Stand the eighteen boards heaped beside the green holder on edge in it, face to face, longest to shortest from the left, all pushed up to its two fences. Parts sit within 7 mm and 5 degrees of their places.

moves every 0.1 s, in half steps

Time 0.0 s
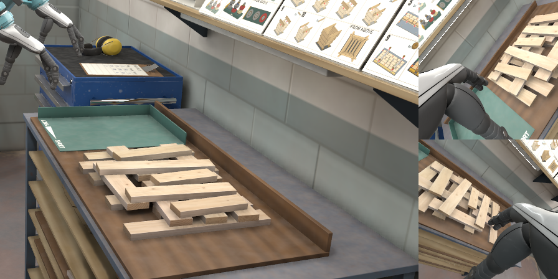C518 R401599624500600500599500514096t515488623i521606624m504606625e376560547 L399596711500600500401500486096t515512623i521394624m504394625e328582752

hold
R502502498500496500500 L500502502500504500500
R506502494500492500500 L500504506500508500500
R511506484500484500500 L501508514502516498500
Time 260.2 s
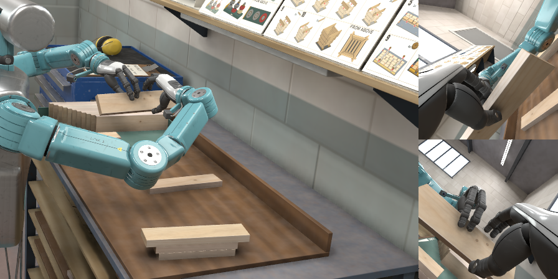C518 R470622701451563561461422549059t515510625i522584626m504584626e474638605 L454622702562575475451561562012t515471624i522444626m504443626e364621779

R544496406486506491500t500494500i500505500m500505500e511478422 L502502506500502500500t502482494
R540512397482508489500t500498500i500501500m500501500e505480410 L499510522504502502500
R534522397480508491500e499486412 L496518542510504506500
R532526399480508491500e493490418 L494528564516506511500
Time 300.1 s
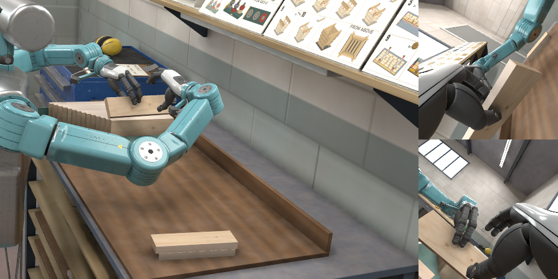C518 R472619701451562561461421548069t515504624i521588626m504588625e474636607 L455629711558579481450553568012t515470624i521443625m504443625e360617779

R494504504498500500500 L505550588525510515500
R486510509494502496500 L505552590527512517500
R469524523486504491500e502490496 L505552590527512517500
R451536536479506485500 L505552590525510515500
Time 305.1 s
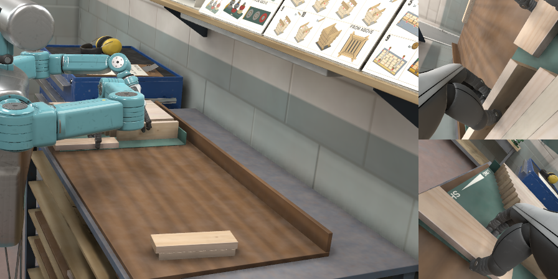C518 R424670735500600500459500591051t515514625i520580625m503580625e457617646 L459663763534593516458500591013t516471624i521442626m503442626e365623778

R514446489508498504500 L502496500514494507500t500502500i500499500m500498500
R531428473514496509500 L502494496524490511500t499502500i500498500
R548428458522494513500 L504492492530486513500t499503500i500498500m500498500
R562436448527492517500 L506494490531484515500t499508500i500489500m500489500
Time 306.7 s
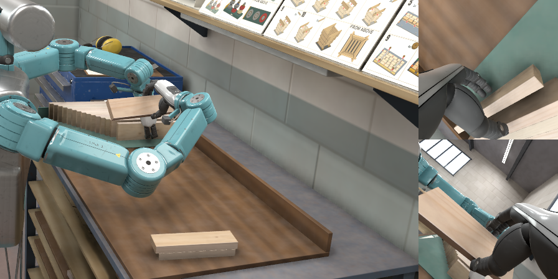C518 R469626698452563561461422549051t515514625i520580625m503580625e474641602 L459662763488560579449428547062t515492624i522415626m504414626e391610767

L493502522
L495500526
R500500500 L495500528
Re502492498 L495502524
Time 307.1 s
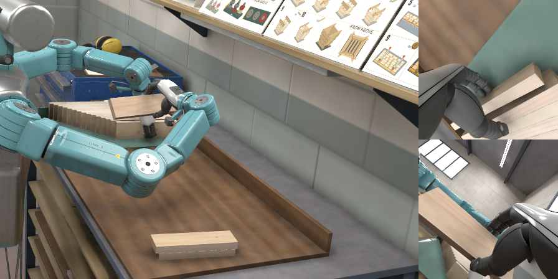C518 R470625697450561562462421548051t515514625i520580625m503580625e473642602 L458662768488560579449428547062t515492624i522415626m504414626e389611769

Rt502539488 L497502520
L497500514
hold
L500500502
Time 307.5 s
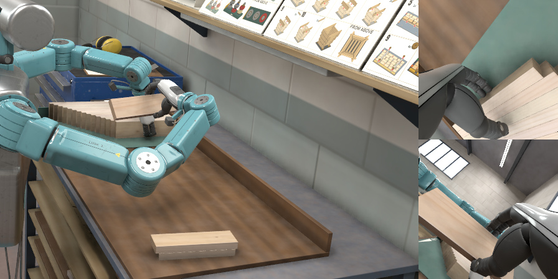C518 R470625697450561561462421548051t513513624i520580625m503580625e474641601 L458662771488560579449428547063t515492624i522414626m504414626e387611770

hold
Li499500499m500501499
L500498498t500496500i499499500
L499482482496500498500t500491500m499500500
L497462464490500494500t500498500i500502500m500501500
L494454456482500487500t500494500i500507500m500503500
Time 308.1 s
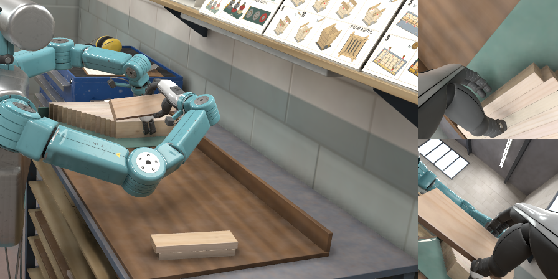C518 R470625697450561561462421548051t513513624i520580625m503580625e474641602 L457659767489563577447431550057t515486624i521414626m504414625e387609770

L490456458477502483500t500499500i500501500m500502500
L485456459473502479500t500496500i500504500m500507500
L484456457469502479500t500497500i500505500m500505500e455490518
L484456455469502479500t500497500i500505500m500505500
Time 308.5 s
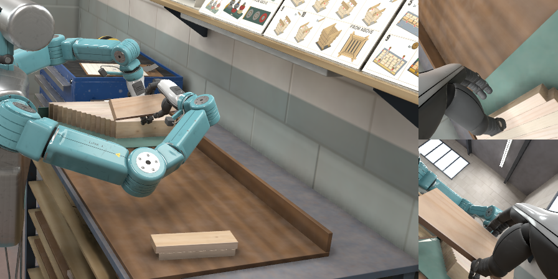C518 R470625697450561561462421548051t513513624i520580625m503580625e474641602 L455650758500578563440450562049t515483624i521419626m504420625e379608773

L484456455469502477500t500497500i500505500m500505500
L484456455469502477500i500502500m500501500
L484458455469504479500t500491499i500506499m500503500
L488460454469504479500t500499500i500502500m500501500
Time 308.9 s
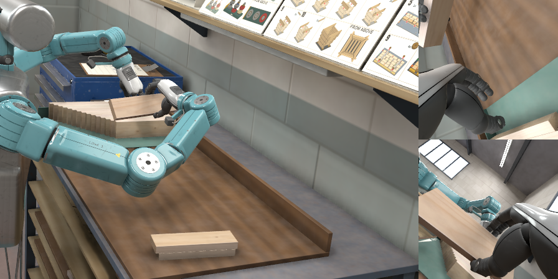C518 R470625697450561561462421548051t513513624i520580625m503580625e474641602 L452641747515588544435476572040t515479624i521424625m504424625e370608777

L490460454469502477500t500494499i500506499m500504500
L490460452469502477500t500504500i500499500m500501500
L490462450469504479500
L490462448469504479500
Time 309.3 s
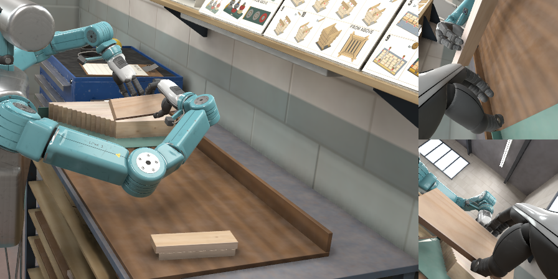C518 R470625697450561561462421548051t513513624i520580625m503580625e474641601 L450632736531592523435503576037t515479624i521427625m504426625e363610778

L492462448469502479500
L494462446469502477500e474504503
Rt504540489 L496460446469504477500
L496462444469504477500
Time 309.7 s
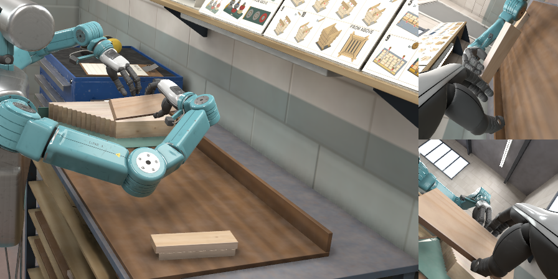C518 R470625697450561561462421548051t513513624i520580625m503580625e474641601 L450623723547588501439531573040t515481624i521426625m504426625e358611779

R498500504 L496464444469504479500
R491500518 L496464446469502479500
R483500535 L496466450471502479500
R480500543 L497476462479502483500
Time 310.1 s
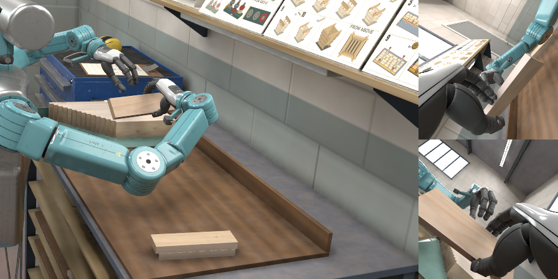C518 R469625701450561561462421548051t513513624i520579625m503580625e473641604 L449615711560578482447555564040t515481624i521426625m504426625e356613779

R480500541 L499484476486502489500
R487500526 L501492486
R496498510
hold
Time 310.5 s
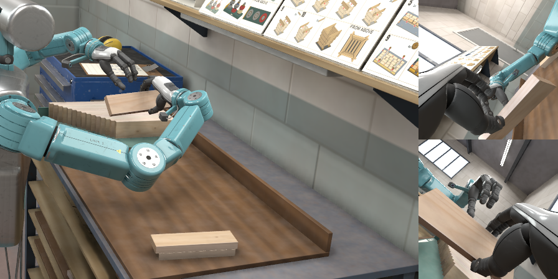C518 R466625707450562561462421548051t513513624i520579625m503580625e473641609 L449613707563574477450561561040t515481624i521426625m504426625e356614779

hold
hold
Rt505540489i500474494 L504510496t500495500i500504500m500505500
L510520490
